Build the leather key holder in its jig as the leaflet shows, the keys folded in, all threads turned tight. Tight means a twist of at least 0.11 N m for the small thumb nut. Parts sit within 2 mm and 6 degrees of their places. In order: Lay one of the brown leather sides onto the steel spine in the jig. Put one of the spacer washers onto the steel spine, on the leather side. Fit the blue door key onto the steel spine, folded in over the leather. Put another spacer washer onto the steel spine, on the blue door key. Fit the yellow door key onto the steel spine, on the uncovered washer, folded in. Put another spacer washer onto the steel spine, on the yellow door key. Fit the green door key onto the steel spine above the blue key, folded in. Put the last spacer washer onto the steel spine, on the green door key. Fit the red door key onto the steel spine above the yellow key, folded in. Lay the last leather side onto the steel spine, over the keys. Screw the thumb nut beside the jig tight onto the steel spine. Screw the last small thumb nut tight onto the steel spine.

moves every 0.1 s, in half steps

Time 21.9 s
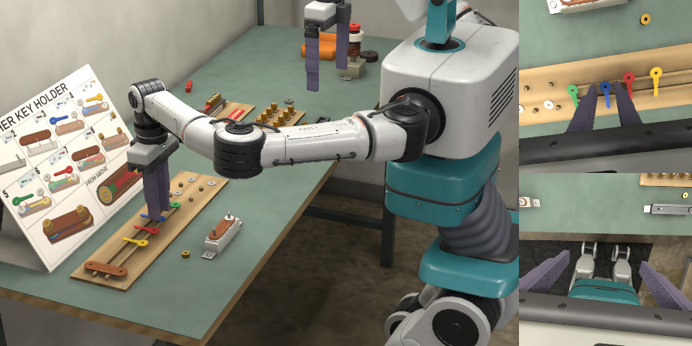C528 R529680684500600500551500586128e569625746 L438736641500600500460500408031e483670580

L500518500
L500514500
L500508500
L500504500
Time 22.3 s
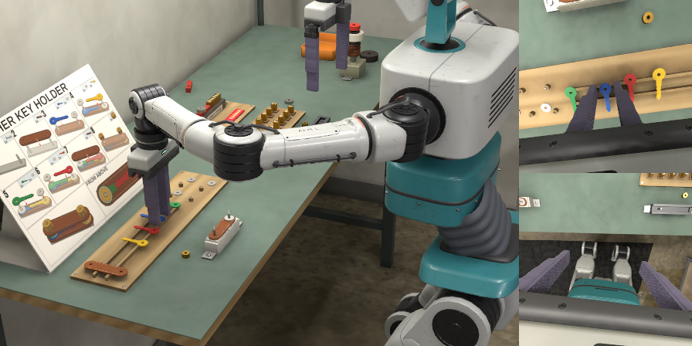C528 R528680684500600500551500586128e569625746 L438739641500600500460500409031e483671580

hold
L500502500500498500486
hold
L500502500500500500500
hold
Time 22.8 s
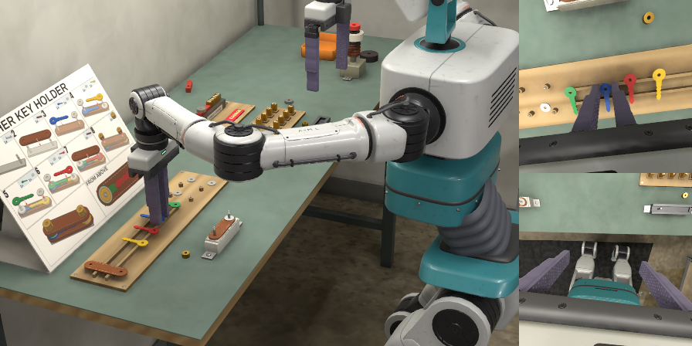C528 R529680684500600500551500586128e569625746 L438739640500600500460500408021e483671580

hold
hold
L500502500500500500494
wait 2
L500492500
L503478500500504500500
L511456491500518500500
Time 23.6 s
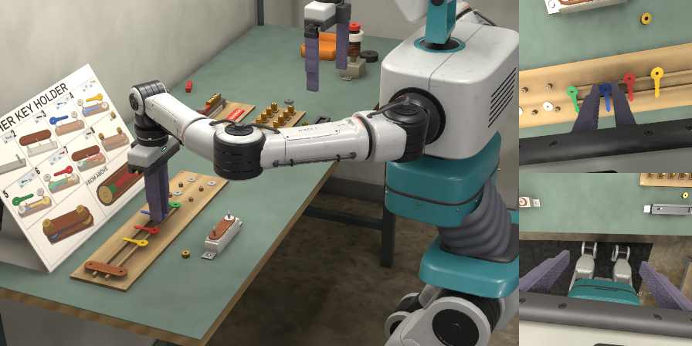C528 R528680684500600500551500586128e569625746 L438736640500600500457500410021e483670580

L523444482500534500500
L539456469500558500500
L554478457498580499500
L560492452498592499500
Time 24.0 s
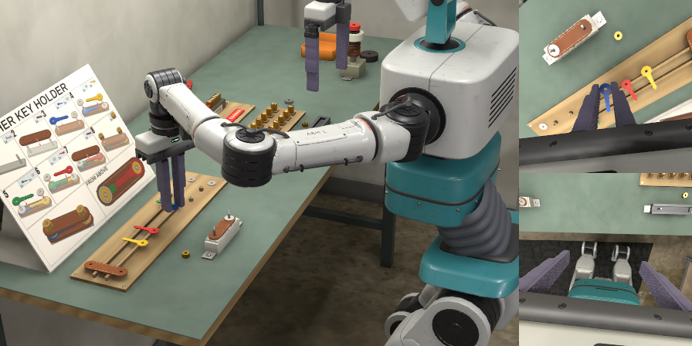C528 R528680684500600500551500586128e569625746 L448728633499600500419499441021e487668571

L564498450500596497500
L567502449500598497500e541502438
L564502450500596497500
L557500457500586497500
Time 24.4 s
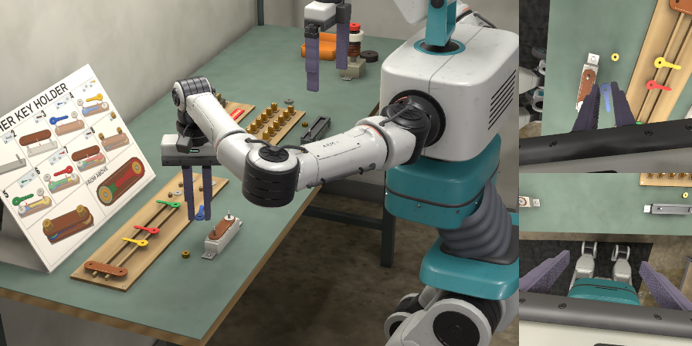C528 R529680684500600500551500586128e570626746 L462728622499600500400499510021e496670557

L547500464500572497500
L532500476498548499500
L516500487498524499500
hold
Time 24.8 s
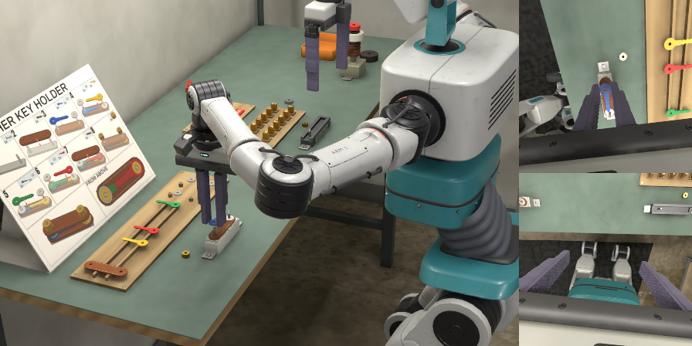C528 R529680684500600500551500586128e570626746 L468728617500600500408500540021e501671551

hold
hold
hold
L500504500
L498508499502498501500
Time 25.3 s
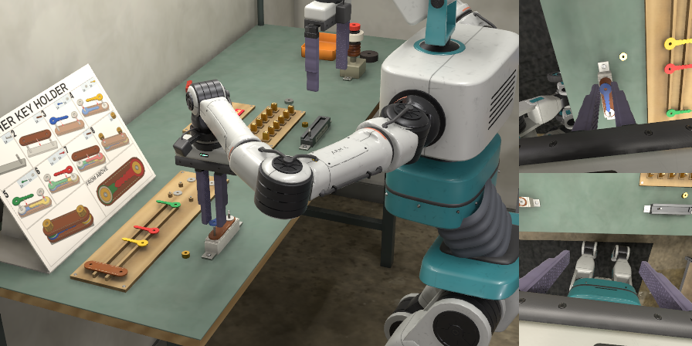C528 R529680684500600500551500586128e570626746 L468728617500600500408500540021e501671551

L498510499
L500510500500498500500
L502508501
L502508501
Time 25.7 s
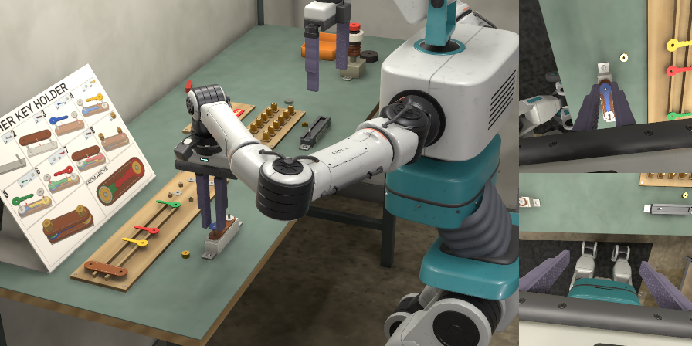C528 R528680684500600500551500586128e570626746 L468731617500600500408500538021e501672551

L500508500
L500510500
L500512500
L500512500
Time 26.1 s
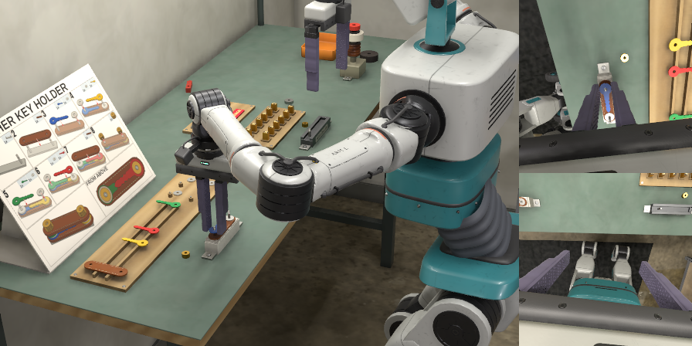C528 R528680684500600500551500586128e570626746 L468733617500600500408500538021e502672550

L500510500
L500510500
hold
L500504500500500500510
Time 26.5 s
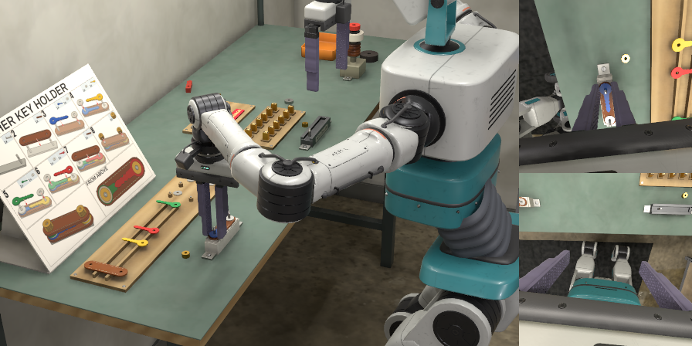C528 R528680684500600500551500586128e570626746 L468735617500600500408500538021e502673550

L500502500500500500508
hold
hold
hold
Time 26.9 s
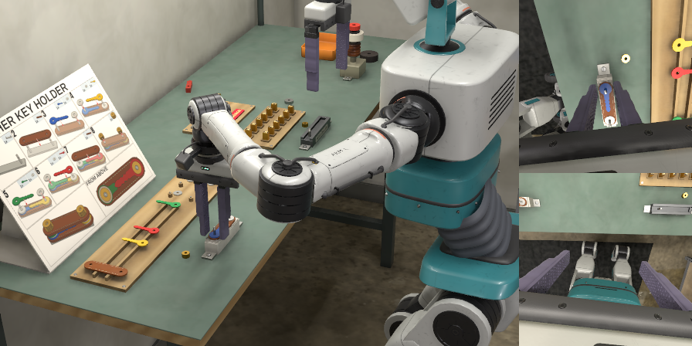C528 R528680684500600500551500586128e570626746 L468735617500600500408500538031e502673550

hold
hold
hold
L500490500
L499480502
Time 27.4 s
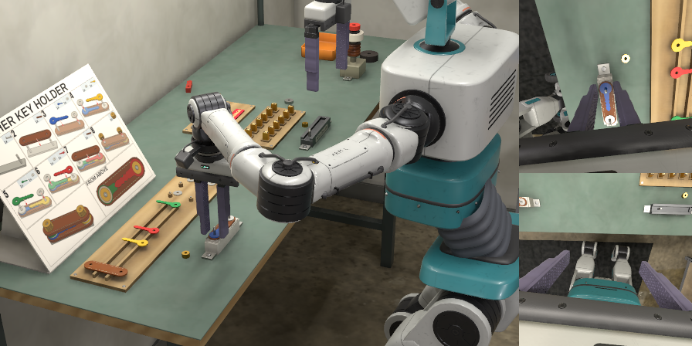C528 R528680684500600500551500586128e570626746 L468734617500600500408500538029e502673550

L497472508
L494472515500502500500
L484482537500504500500
L471494565500506500500
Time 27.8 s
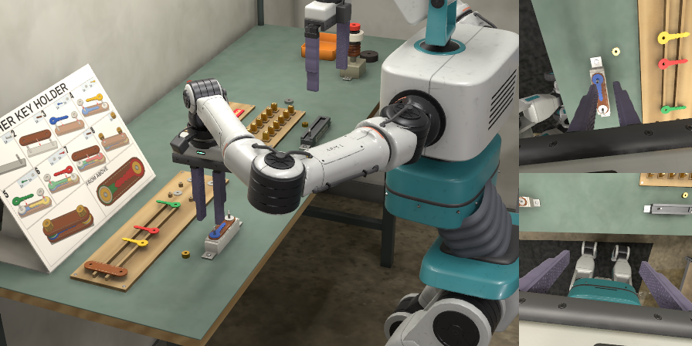C528 R529680684500600500551500586128e570626746 L465729623500600500408500540029e498671554

L462500590500508500500e442480579
L456500606500508500500
L453500613500510500500
L453502613502510501500
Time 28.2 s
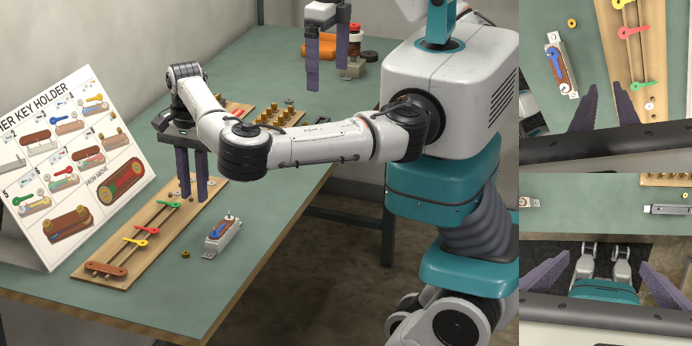C528 R528680684500600500551500586128e569626746 L455729647501600500411501546029e485668575

L451506612500510503500
L455512607500510503500
L462526590502508501500
L469538569502506501500
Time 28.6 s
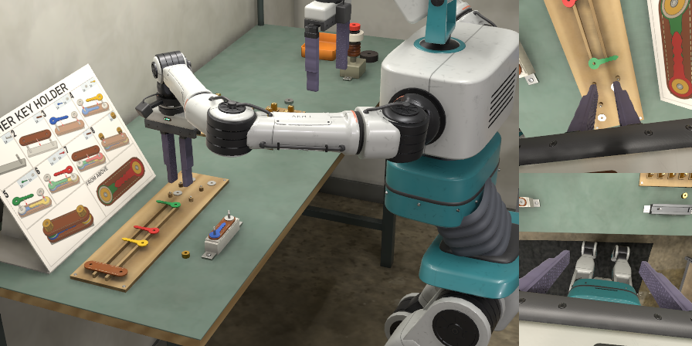C528 R529680684500600500551500586128e569626746 L446733668501600499415501552029e479668599

L480532540
L491520516
L496508502
hold
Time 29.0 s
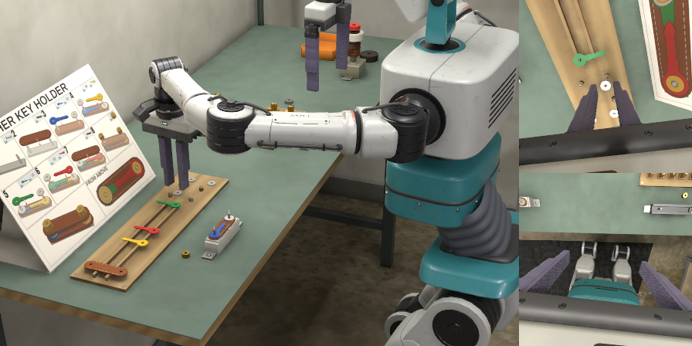C528 R529680684500600500551500586128e569626746 L444737672500600500415501553029e479670605

hold
hold
L500502500
L502506501
L502512501
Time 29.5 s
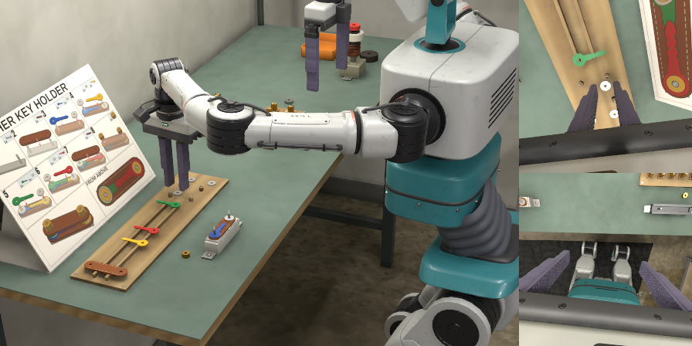C528 R529680684500600500551500586128e569626746 L444737672500600500415500553029e479671605

L500516500
L500518497
L498516499
L500512500
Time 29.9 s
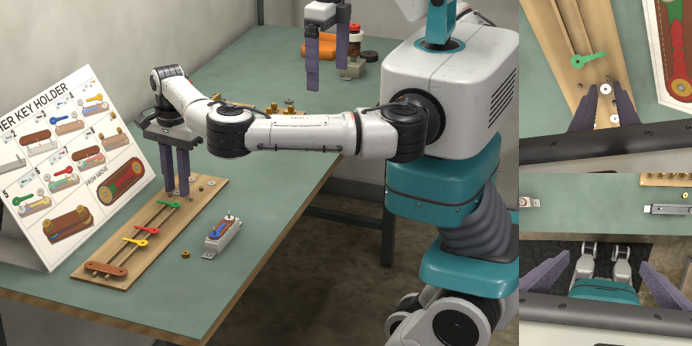C528 R528680684500600500551500586128e569626746 L444741672500600500415500553029e478672605

hold
L500502500
hold
L500502500500500500486
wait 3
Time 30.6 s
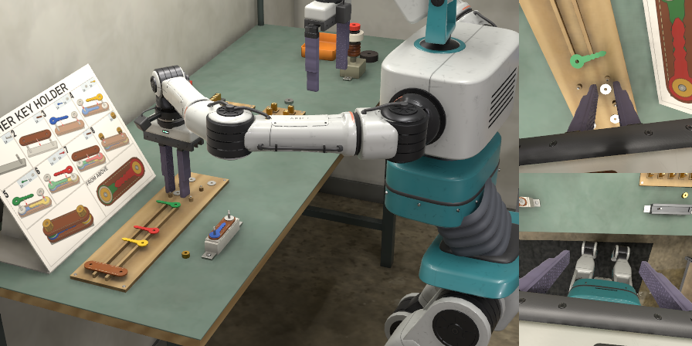C528 R529680684500600500551500586128e569626746 L445742672500600500415500553029e478673605

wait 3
L500502500500500500495
hold
hold
L501490498
L502476494500498500500
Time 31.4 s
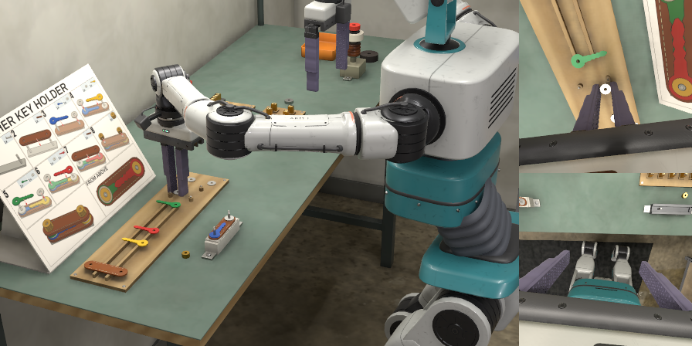C528 R528680684500600500551500586128e569626746 L445740671500600500415500553019e478672605

L508450479500492500500
L517436458500486500500e505464455
L530448428500476500500
L541470402500466500500
